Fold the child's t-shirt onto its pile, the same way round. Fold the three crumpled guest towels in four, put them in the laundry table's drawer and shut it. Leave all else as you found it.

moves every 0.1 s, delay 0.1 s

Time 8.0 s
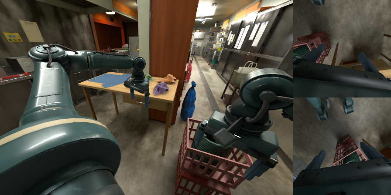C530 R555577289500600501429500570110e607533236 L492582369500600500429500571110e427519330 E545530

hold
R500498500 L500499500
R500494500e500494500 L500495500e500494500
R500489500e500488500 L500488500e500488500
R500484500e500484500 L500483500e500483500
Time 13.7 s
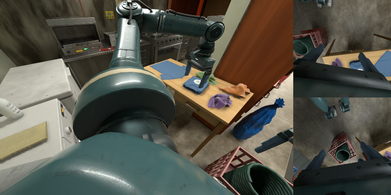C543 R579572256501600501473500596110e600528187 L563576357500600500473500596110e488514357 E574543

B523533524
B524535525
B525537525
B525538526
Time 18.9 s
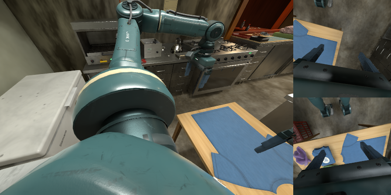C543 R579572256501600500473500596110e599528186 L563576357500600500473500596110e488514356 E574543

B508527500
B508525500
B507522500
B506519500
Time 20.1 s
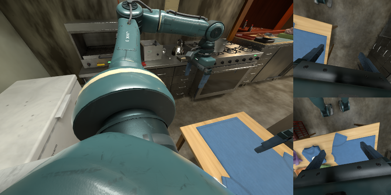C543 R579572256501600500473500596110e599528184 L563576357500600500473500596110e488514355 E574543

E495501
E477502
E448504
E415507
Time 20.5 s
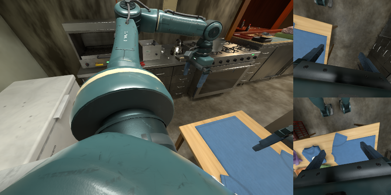C544 R577572260501600501467500595110e601528190 L556576360500600500468500595110e482514354 E571543

E386509
E365510
E353511
E351511
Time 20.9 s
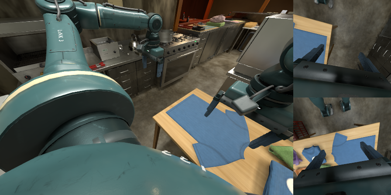C546 R552571292500600501426500568110e607527241 L486575370500600500427500568110e424513328 E543545

E360511
E379509
E407507
E441505
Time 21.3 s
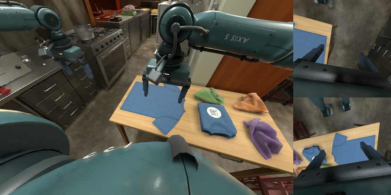C548 R507570309500600501401500515110e581526297 L409574336500600500401500515110e380512267 E509548

hold
hold
hold
hold
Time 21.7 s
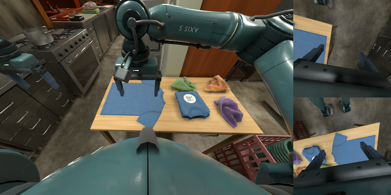C549 R495569309500600501400500500110e570525308 L394574321500600500400500500110e376511248 E500549

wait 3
B503503500
B510509499
B520516498
B528523498
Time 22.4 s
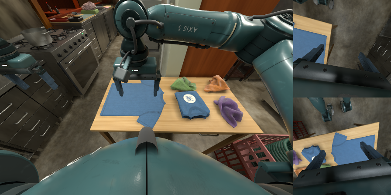C549 R495569309499600501400499500110e568526310 L394573321500600501400500500110e374511250 E500549

B534528498
B538531498
B538531497
B536529497
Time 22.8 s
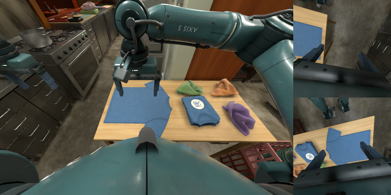C549 R495569309500600501400500500110e568525310 L394574321500600500400500500110e374511251 E500549

B532526497
B526522498
B518515499
B509507500
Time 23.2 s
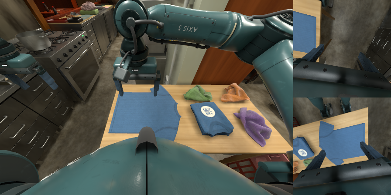C549 R495569309500600500400500500110e569525309 L394574321500600500400500500110e376511249 E500549

hold
hold
hold
hold
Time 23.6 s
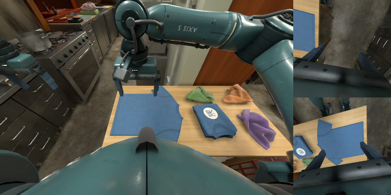C549 R495569309500600501400500500110e569526309 L394573321500600500400500500110e376511248 E500549

hold
hold
hold
R500503500 L500503500
R500510500e500509500 L500510500e500509500
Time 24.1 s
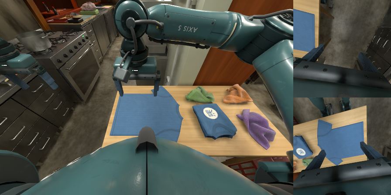C549 R495569309500600501400500500110e570526308 L394574321500600500400500500110e376512248 E500549

R500518500e500518500 L500518500e500518500
R500522500e500522500 L500522500e500522500
R500522500e500522500 L500522500e500521500
R500519500e500520500 L500519500e500520500
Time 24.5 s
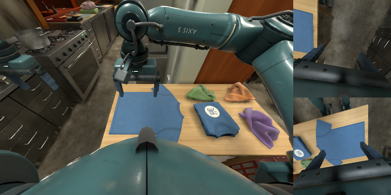C549 R495570309500600501400500500110e570527308 L394575321500600500400500500110e376513248 E500549

R500511500e500513500 L500511500e500515500
Le500506500
R500500500
hold
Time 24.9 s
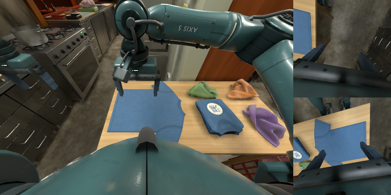C549 R495569309500600501400500500110e570525308 L394573321500600500400500500110e376512248 E500549

hold
hold
hold
R498501498499500501500
R496501495497501503500
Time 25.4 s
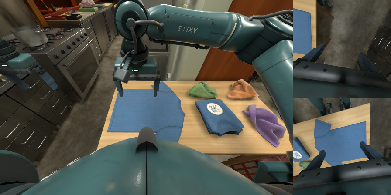C549 R495570309500600501400500500110e570526308 L394574321500600500400500500110e376512248 E500549

R493502491495502505500e502503500
R490503488494502506500e502503500
R487503485492503508500e502506501
R484501481489504510500e505507501
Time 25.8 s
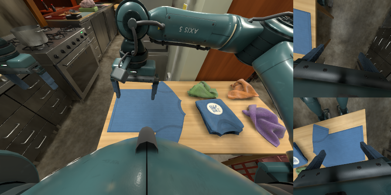C549 R491570304491599493400492503110e570527309 L394573321500600500400500500110e376511248 E500549

R483500477486506512500e507507500
R480497474484507513500e506511501
R478493472482508514500e506513501
R476489471479510515500e508511500
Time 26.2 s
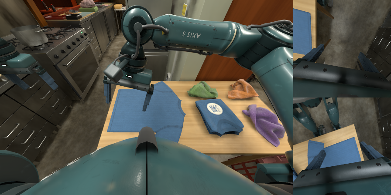C549 R483570294472592473404475515110e573532309 L394574321500600500400500500110e376512248 E500549

R476484471476511515500e507514500
R475477473474513515500e507515500
R475471475472515515500e510514499
R477466480469516514500e509517499
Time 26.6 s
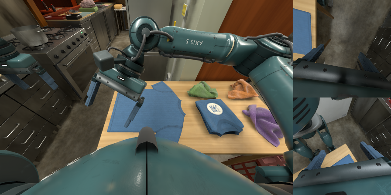C549 R472561281446568451417466544110e576537309 L394573321500600500400500500110e376512248 E500549

R479462487466517513500e509519499
R481459496464519513500e511517498
R483459506461520511500e511519497 Le500500500
R487460515459521509500e510520496
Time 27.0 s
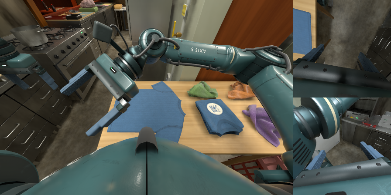C549 R463543277421525444440484578110e581544308 L394573321500600500400500500110e376511248 E500549

R491464525458522508500e512519495
R495471535456522506500e511522494
R498480544455522504500e510521494
R503492549454522503500
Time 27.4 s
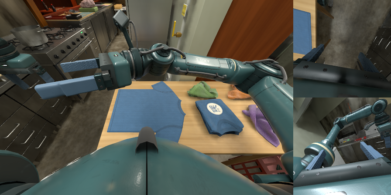C549 R460530289405487470467537587110e586554306 L394574321500600500400500500110e376512248 E500549

R507505552454523501500
R512517552454523499500e511519491
R516531549454522498500e510521490
R520544544455522496500e510519490
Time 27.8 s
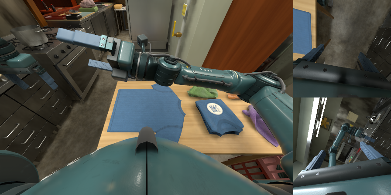C549 R464534312403482517492588547110e591562302 L394574321500600500400500500110e376512248 E500549

R524553536456522494500e510517490
R528560526457521492500e510515490
R531565515459520490500e509514490
R534568505461520488500e509513490
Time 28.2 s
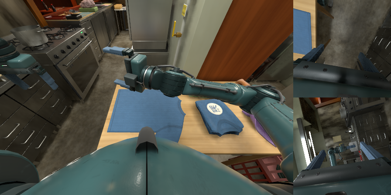C549 R475558326415515550506598482110e595569297 L394574321500600500400500500110e376512248 E500549

R536566494464519487500e508511490
R539563485466518486500e508511490
R540559477468516485500e508510490
R541552472471515484500e507509490
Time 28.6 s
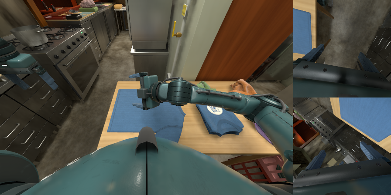C549 R491587322437558551510571431110e599574292 L394573321500600500400500500110e376511248 E500549

R541545468474513483500e506508491
R540538465476511483500e506508492
R539531465478510483500e505507493
R536524467482508484500e504506493
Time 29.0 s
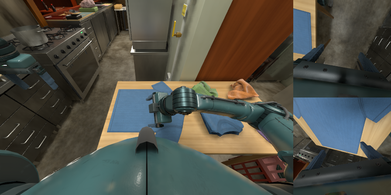C549 R509606308463588531507536407110e602577288 L394574321500600500400500500110e376511248 E500549

R534519469484507485500e504505493
R531514471486505486500e504504494
R527510475488504488500e503504495
R523506479491503490500e502503496
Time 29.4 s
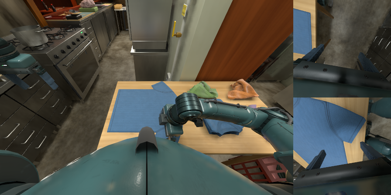C549 R524614294486598511503512401110e604580285 L394574321500600500400500500110e376512248 E500549

R519504483493502491500e502503497
R515502487494502493500e501502497
R510501491496501495500
R506501495498500497500
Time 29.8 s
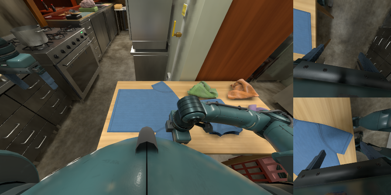C549 R532615287498600501500501400110e605580283 L394573321500600500400500500110e376511248 E500549

hold
hold
hold
hold
L498502497
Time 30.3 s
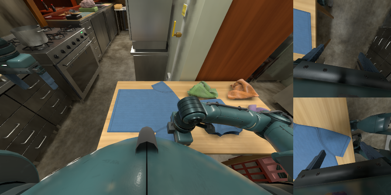C549 R533616286500600500500500400110e605580283 L394574321500600500400500500110e376511248 E500549

L494506493499501500500
L491511488498502500500
L489517484498503499500e492515488
L489522480497505498500e491519485
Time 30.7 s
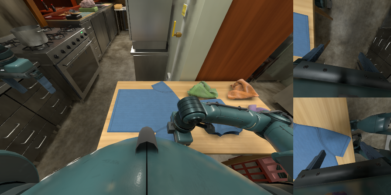C549 R533616286500600500501500400110e605580283 L390578316500600498400500503110e373516244 E500549

L492528477496507498500e490526485
L498533476496509497500e490533485
L506537477496512496500e492537489
L516540480496515495500e494541494
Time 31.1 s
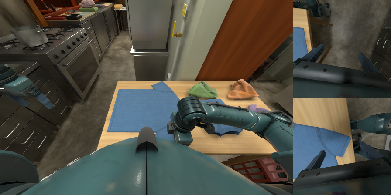C549 R533616286500600500500500400110e605580283 L389592306505600492402506517110e369530238 E500549

L526540484496519494500e496546499
L535539488497523494500e499551505
L543535493499525494500e504549512
L553530499501529494500e508546521
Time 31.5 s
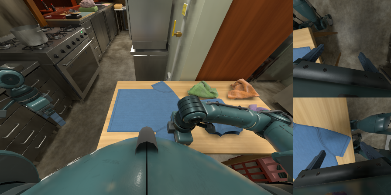C549 R533616286500600500501500400110e605581283 L404609301510599486413515547110e369551240 E500549

L557525501502531495500e512542527
L557516504504532496500e515535531
L556509505505532498500e517529534
L553504505506530499500e518522535
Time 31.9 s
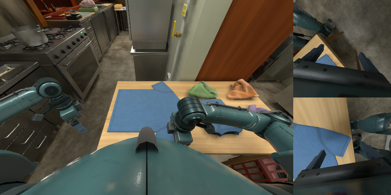C549 R533616286500600500501500400110e605581283 L429618302508599486447516583110e375568253 E500549

L548501504507529500500e519517534
L541498503507526501500e518511531
L535496502507522501500e517506528
L528495502506518501500e515503523
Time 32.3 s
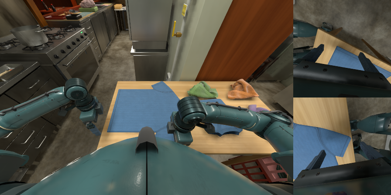C549 R533616286500600500500500400110e605581283 L448617304502600495484505599110e383573268 E500549

L520496501505514501500e513502517
L513497501503510501500e507500511
L506499500502505501500
L502500500
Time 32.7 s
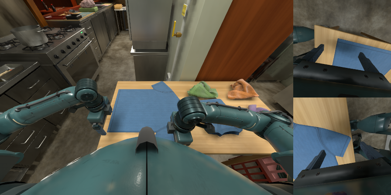C549 R533616286500600500501500400110e605581283 L454616304500600500500500600110e387573273 E500549

hold
hold
R500503500500500500493 L499503500500500500492
R501506499500500500483e502496500 L499506500500500500481
R501508499e504494501 L500508500
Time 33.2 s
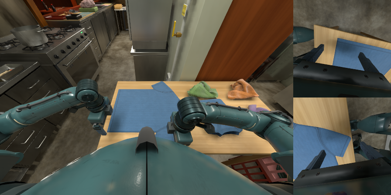C549 R533617286500600500501500400105e606580283 L454617304500600500500500600106e387574273 E500549

R501508499500501500481e503495501 L499509500500500500477
R501509499 L499509500
R501511499500500500485 L499510500500500499481
R500512498 L500511500
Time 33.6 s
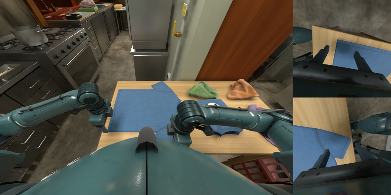C549 R533620285500600500500500400077e607579282 L454620304500600500500500600074e387575272 E500549

R500511498500500500484 L499512499500500500481
R501511499 L500511500
R501511499499500500487 L499511500500500500484
R500510499 L499510500
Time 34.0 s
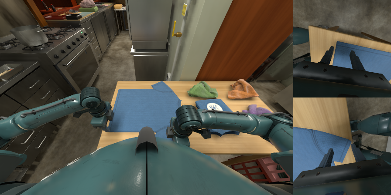C549 R534626285500600500500500400052e608581280 L454625305500600500500500600046e387576270 E500549

R500509499500500500492 L499509500500500500490
R500508499 L500508500
R501506500 L500507500
R501503500
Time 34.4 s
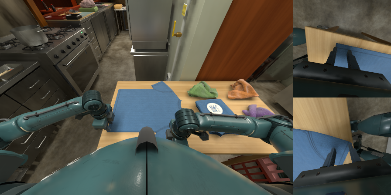C549 R534629284500600500500500400040e608582279 L453629304500600500500500600032e387577269 E500549

R500501500
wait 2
R500500500 L500500500
R500501500 L500501500
R500502500 L500503500
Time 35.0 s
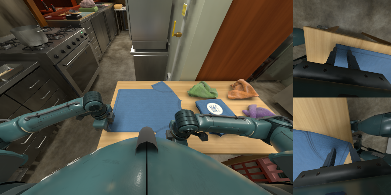C549 R534630284500600500500500400040e608582279 L453630304500600500500500600032e387578269 E500549

R500503500 L500503500
R500503500 L500503500
R500502500 L500503500
R500502500 L500503500
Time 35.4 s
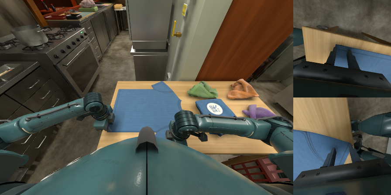C549 R534631284500600500500500400040e608583279 L453632304500600500500500600032e387578269 E500549

R500503500 L501503500
R500503499 L501503500
R500502499 L500503500
R500502500 L500503500
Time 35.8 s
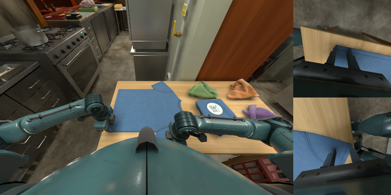C549 R534632284500600500500500400040e608583278 L453633304500600500500500600032e387578269 E500549

R500503500 L500503500
R500503500
L500503499
hold
R500503500
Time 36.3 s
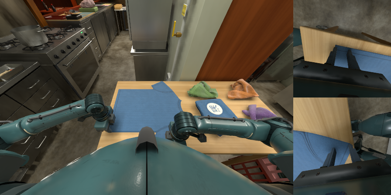C549 R534633285500600500500500400040e608583278 L453633305500600501500499600032e387579269 E500549

hold
R500502500
R500502500499500500495 L500503500499500500497
R500502501
R500502501500500500492 L500503500499500500495
R500502501
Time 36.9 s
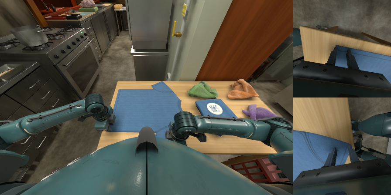C549 R534633285500600500500500400031e608583278 L453633305500600501500499600024e387579269 E500549

R501502501499500500494 L500503500499500500496
R500502502 L500503501
R500503502500500500495 L499503501499500500496
hold
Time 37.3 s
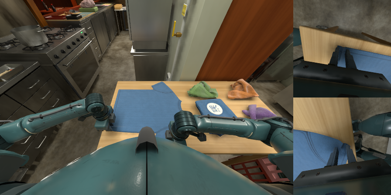C549 R534633285500600500500500400020e608583278 L453633305500600500500500600016e387579269 E500549

R501502501500500499495 L499503501500499500496
R501502502
R500503502499500500495 L500503501499500500497
hold
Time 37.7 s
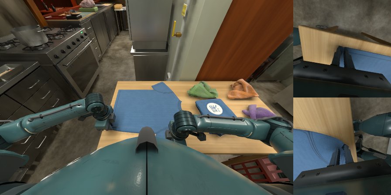C549 R534633286500600500500500400010e608583279 L453633306500600500500500600009e388579270 E500549

R500502502500500500497 L499503501499500500497
L499503502
R500503502500501500495
hold
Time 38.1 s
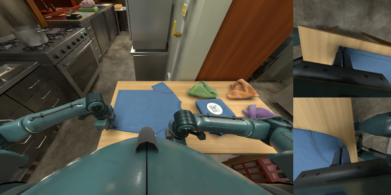C549 R534633287500600500500500400003e608583279 L453633306500600500500500600005e388579270 E500549

R501502502 L500503502
hold
hold
R500503501
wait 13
R500498501499499499500 L499501501
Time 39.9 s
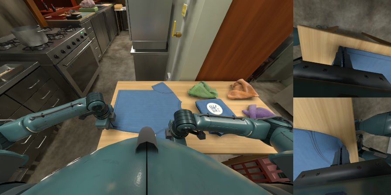C549 R534633287500600500499500400003e608583279 L453633307500600500500500600005e388579270 E500549

R500493501 L499499501499500500500
R500490502498499500500 L499497501498500500500
R500488503498500500500 L500496501498500500500
R500487505498500500500 L500495501498500500500
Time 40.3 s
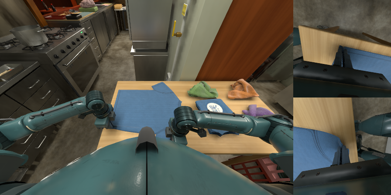C549 R534629288500600497500497400003e608581280 L453632307500600497500503600005e388578271 E500549

R500485506497500500500 L500495502497500500500
R500485508497500500500 L500494503497500500500
R499485509497500500500 L500494503497500500500
R500485512497500500500 L500494504497500500500
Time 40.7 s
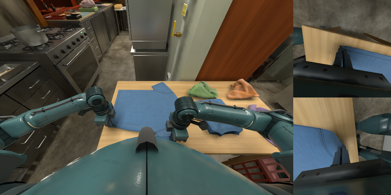C549 R534622291500600493500493400003e607578283 L453629308500600493500507600005e389578272 E500549

R500486514496500500500 L500494505497500500500
R500486517496500500500e497485511 L500494506496500500500
R500486519497500500500e498480513 L500495507496500500500
R500488521497500500500e496484512 L500495507497500500500
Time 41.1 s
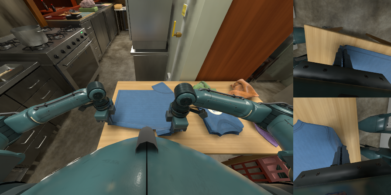C549 R534616298500599488500488401003e606572288 L453627310501599487500513599005e391577275 E500549

R500489523496500500500e494490510 L500496508497500500500
R500491525496500500500e494486511 L500496509496500500500
R500493526497500500500e494483512 L500497509496500501500
R500494527497500500500e491488511 L500497509496500500500
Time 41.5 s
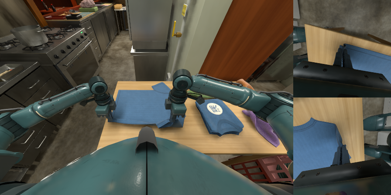C549 R534611309500598482500482402003e603566293 L453625314500598482500518598005e394577279 E500549

R500496528496500500500 L500498509496500500500
R500499529496500500500 L500499510496500500500
R500501528497500500500 L500500510496500500500e506495510
R500503528497500500500 L500500509496500500500e505492510
